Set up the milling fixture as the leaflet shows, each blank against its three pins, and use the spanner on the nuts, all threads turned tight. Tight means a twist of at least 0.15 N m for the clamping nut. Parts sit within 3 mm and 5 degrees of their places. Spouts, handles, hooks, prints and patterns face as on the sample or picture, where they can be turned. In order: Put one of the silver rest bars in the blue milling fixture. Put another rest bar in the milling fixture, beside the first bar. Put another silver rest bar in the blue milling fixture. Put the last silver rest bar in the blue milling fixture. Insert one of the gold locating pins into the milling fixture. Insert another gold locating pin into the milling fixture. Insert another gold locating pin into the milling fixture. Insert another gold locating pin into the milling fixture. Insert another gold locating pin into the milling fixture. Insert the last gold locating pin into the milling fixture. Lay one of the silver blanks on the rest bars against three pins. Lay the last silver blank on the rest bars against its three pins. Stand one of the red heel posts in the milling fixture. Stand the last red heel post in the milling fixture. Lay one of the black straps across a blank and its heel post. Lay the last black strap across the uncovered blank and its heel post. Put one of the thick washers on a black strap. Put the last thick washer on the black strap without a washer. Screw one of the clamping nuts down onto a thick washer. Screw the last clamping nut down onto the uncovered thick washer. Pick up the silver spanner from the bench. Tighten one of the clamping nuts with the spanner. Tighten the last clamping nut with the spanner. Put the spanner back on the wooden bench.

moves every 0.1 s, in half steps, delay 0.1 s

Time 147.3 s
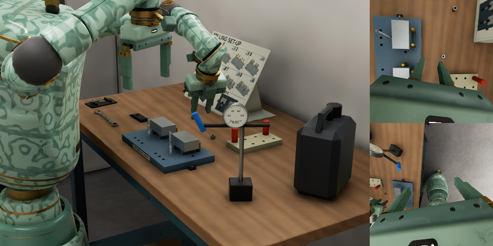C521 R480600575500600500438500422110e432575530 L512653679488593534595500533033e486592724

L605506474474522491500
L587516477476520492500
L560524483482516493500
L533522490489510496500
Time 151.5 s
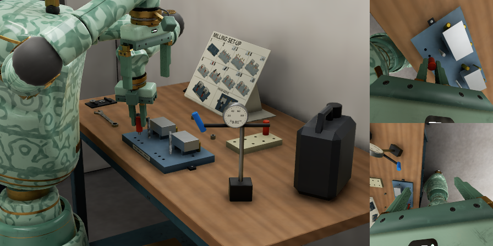C521 R480600575500600500438500422110e432576530 L464663673505599514597499476018e485601733

hold
hold
hold
L500504500502500500500
L500510502
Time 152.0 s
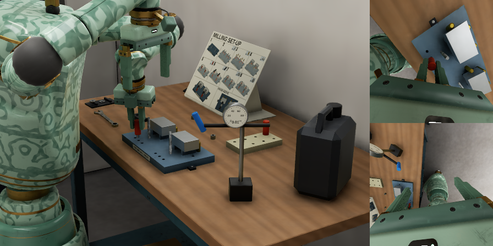C521 R480600575500600500438500422110e432576530 L464664674504599514597499476018e485603734

L500512502
L500508500
L498506500
L498508500
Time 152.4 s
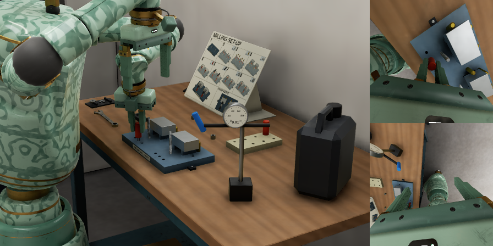C521 R480600575500600500438500422110e432576530 L464667674504599515597499476018e485605734

L498512500
L498514500
L498508500
L498502500
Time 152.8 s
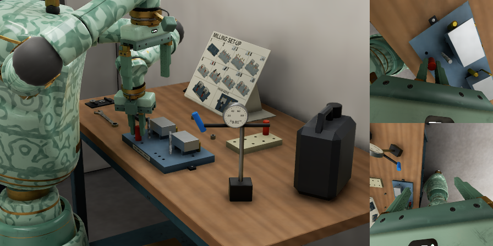C521 R480600575500600500438500422110e432576530 L464669674505599515597499476018e485607734

hold
hold
L498500500500500500510
hold
hold
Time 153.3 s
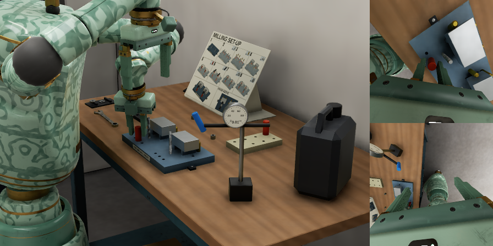C521 R480600575500600500438500422110e432576530 L464670674505599515597499476028e485607734

L500500500
L500490500e498500502
L500470500
L504450501500502500500
L514436499
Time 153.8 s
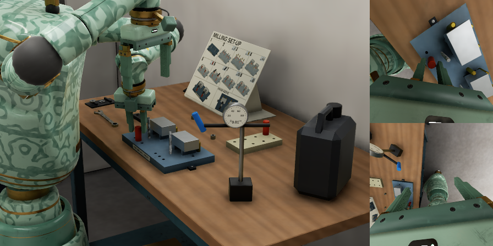C521 R480600575500600500438500422110e432575530 L464666674505599515597499476028e485606734

L538436499502508500505
L571446501504520499500e497472515
L593462507504528499500e496498521
L603480515504530497500e495516525
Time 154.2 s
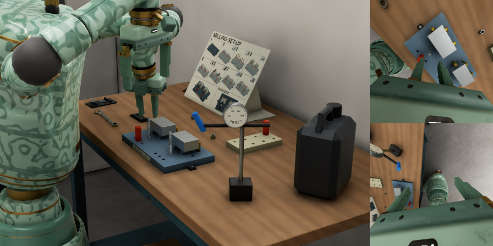C521 R479600575500600500438500422110e432575530 L474653674506599516594499466033e485596736

L606494521504530497500e494526523
L606502525506528497500e495534519
L606506525505528495500e496540513
L608506522505530495500e497542507
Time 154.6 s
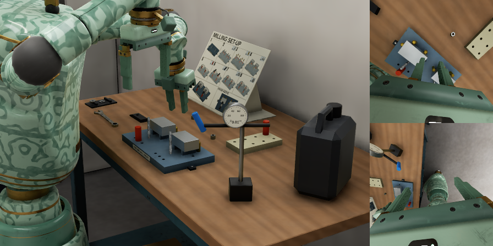C521 R480600575500600500438500422110e432575530 L497652678510598517585500447033e484601741

L608506520503530495500
L607506518503530493500
L607506518505530493500
L607506518505530493500
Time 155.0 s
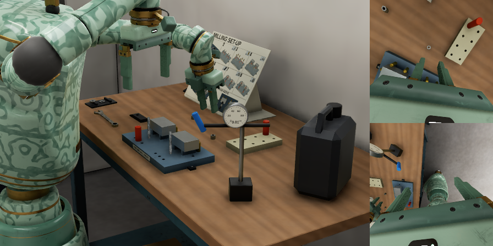C521 R480600575500600500438500422110e432575530 L519653682516597516572499430033e483609741

L609506518503530493500
L609506516503530493500
L605508515503530493500
L596510514502528491500
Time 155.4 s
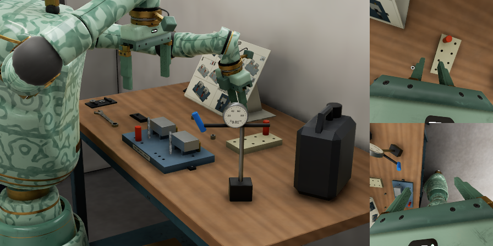C521 R480600575500600500438500422110e432575530 L542654686522597514555500417033e484616734

L582510513502524491500
L561510509503518493500
L539508503503510495500
L516504501501504496500
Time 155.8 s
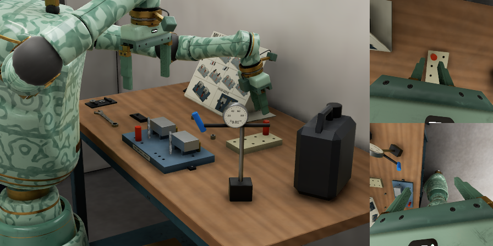C521 R480600575500600500438500422110e432575530 L557657689526596512542500409033e485616725

hold
L500500500
hold
hold
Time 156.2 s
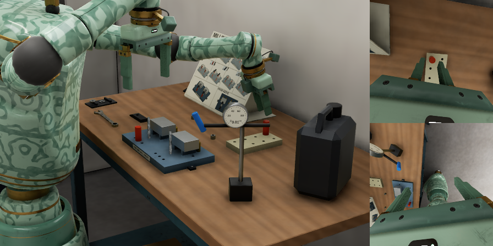C521 R480600575500600500438500422110e432575530 L558657688528595512541499409033e485616724

L502514498
L504530497
L506540497498500500500
L506542499
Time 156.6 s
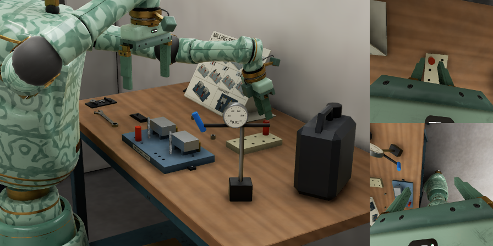C521 R480600575500600500438500422110e432575530 L559661688528595512541499409033e485617723

L504538501
L502532502
L500518500
L500506500
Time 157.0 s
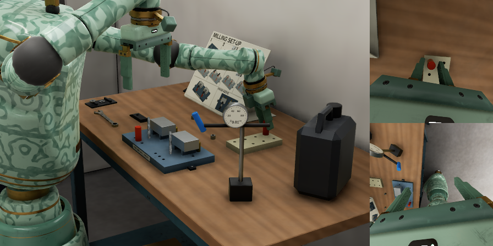C521 R480600575500600500438500422110e432575530 L560669688528595511541499409033e484620721

hold
L498498500500500500467
hold
hold
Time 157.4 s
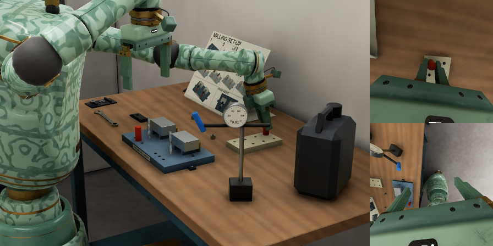C521 R480600575500600500438500422110e432575530 L560669688528595511541499409018e484621721

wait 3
L500480500
L496462499
L476448490
L449446479
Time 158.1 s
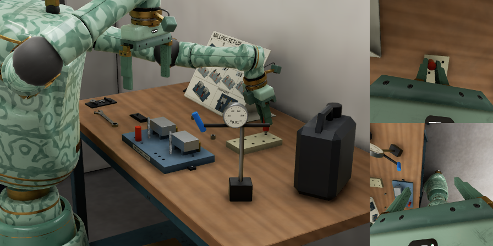C521 R480600575499600500438500422110e432575530 L559665688528595511541499409018e484620721

L427446469500498500500
L413450461500496502500
L407454459500496502500
L404458455500496502500
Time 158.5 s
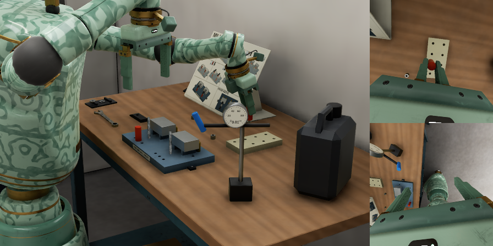C521 R480600575499600501438500422110e432575530 L544654681528595511543498410018e484620728

L404462455500496502500
L402464453500496502500
L401468451500496502500
L401474451500496502500
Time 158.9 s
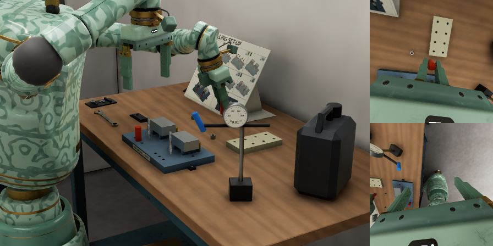C521 R480600575499600500438500422110e432575530 L524646671528595512545498411018e485614731

L401478450501496504500
L399482450501496504500
L400488446498496502500
L400494444498496500500e501462449
